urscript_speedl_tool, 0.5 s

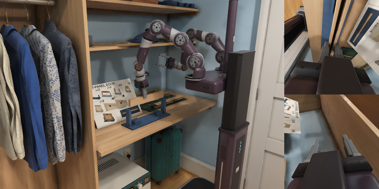R 136 226 1794, -92 -29 -25, 29 -96 4, 65. L 7 440 1496, 15 98 14, -70 1 71, 19. Base. Camera 1514, 0 28 96, 100 1 0

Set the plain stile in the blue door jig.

speedl(in_tool([0.000, 0.001, 0.000, 0.00, 0.00, 0.00]), a=5) # right
rq_move(77) # right
speedl(in_tool([-0.002, 0.003, 0.001, -0.01, -0.10, 0.02]), a=5) # left
rq_move(254) # left
set_base([0.000, 0.000, 0.000])
